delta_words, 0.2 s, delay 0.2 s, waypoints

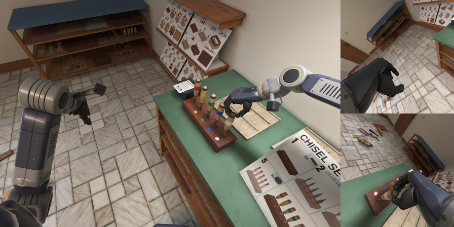R 252 493 420, -1 100 0, -84 -1 55, 18, tips 14 31 124, 24 64 125, 6 62 125, -10 43 56, -22 41 51. L -290 444 362, 0 100 0, 38 0 -92, 17, tips 15 -25 125, 15 -69 126, 6 -43 74, -10 -41 66, -21 -39 59. Base. Camera 716, 0 76 65, 100 0 0

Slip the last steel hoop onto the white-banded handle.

R left 2 down 4 near 2 tipaway 0 open 8t500495500i500505500m500505500r500500500l500500500 L right 1t500501500i500500500m500500500r500500499l500500500 B500500500
